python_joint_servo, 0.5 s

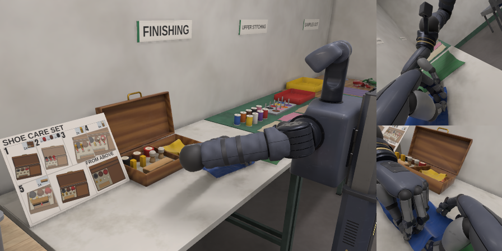R joints 40 65 -69 136 -164 41 -101, 430 -111 26, 17 45 -88, 92 24 30, 61, tips 16 10 124, 23 86 125, 7 86 125, -10 40 66, -21 39 60. L joints 72 36 -97 113 99 -22 -34, 389 -65 18, -1 -41 -91, 2 91 -41, 3, tips 15 -38 124, 24 -56 125, 6 -56 125, -10 -40 66, -22 -39 60. Torso joints 600. Base. Camera -308 1199 680, 61 -72 -33, -76 -65 3
right.servo_j([0.705, 1.143, -1.202, 2.378, -2.866, 0.711, -1.758])
right.gripper.move(0.061)
right.move_thumb(0.016, 0.010, 0.124)
right.move_index(0.023, 0.086, 0.125)
right.move_middle(0.007, 0.086, 0.125)
right.move_ring(-0.010, 0.040, 0.066)
right.move_little(-0.021, 0.039, 0.060)
left.servo_j([1.264, 0.635, -1.692, 1.973, 1.734, -0.383, -0.585])
left.gripper.move(0.003)
left.move_thumb(0.015, -0.038, 0.124)
left.move_index(0.024, -0.056, 0.125)
left.move_middle(0.006, -0.056, 0.125)
left.move_ring(-0.010, -0.040, 0.066)
left.move_little(-0.022, -0.039, 0.060)
torso.move(0.600)
base.move(0.000, 0.000, 0.000)

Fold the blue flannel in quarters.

right.servo_j([0.613, 1.138, -1.126, 2.397, -2.877, 0.725, -1.786])
right.gripper.move(0.070)
right.move_thumb(0.014, 0.001, 0.124)
right.move_ring(-0.010, 0.040, 0.065)
right.move_little(-0.021, 0.039, 0.059)
left.servo_j([1.261, 0.634, -1.692, 1.969, 1.736, -0.384, -0.590])
left.gripper.move(0.006)
left.move_thumb(0.014, -0.035, 0.126)
left.move_index(0.024, -0.056, 0.126)
left.move_middle(0.006, -0.055, 0.126)
left.move_ring(-0.010, -0.040, 0.067)
left.move_little(-0.021, -0.039, 0.060)
